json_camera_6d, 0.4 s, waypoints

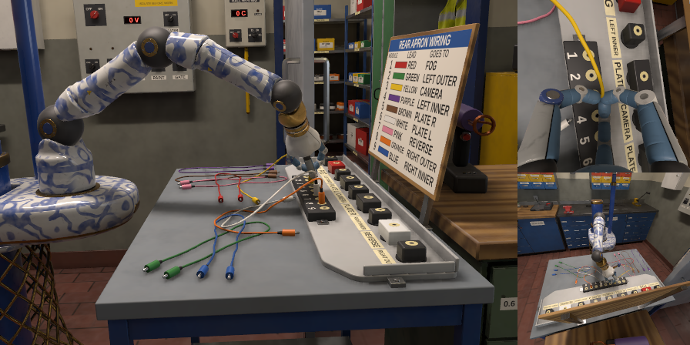R 144 -3 1274, 33 68 66, 85 9 -52, 1, tips 0 -14 132, 6 1 133, -5 4 133. Base. Camera 1203, -3 -97 -22
{"arm": {"position": [0.144, -0.003, 1.274], "rotation": [0.414, -0.728, 0.546, 0.850, 0.094, -0.519], "gripper": 0.001, "thumb": [0.000, -0.014, 0.132], "index": [0.006, 0.001, 0.133], "middle": [-0.005, 0.004, 0.133]}, "base": [0.000, 0.000, 0.000]}

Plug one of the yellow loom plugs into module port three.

{"arm": {"position": [0.142, 0.009, 1.274], "rotation": [0.417, -0.725, 0.548, 0.850, 0.096, -0.519], "gripper": 0.002, "thumb": [0.000, -0.003, 0.126], "index": [-0.012, -0.008, 0.120], "middle": [0.010, -0.005, 0.120]}, "base": [0.000, 0.000, 0.000]}
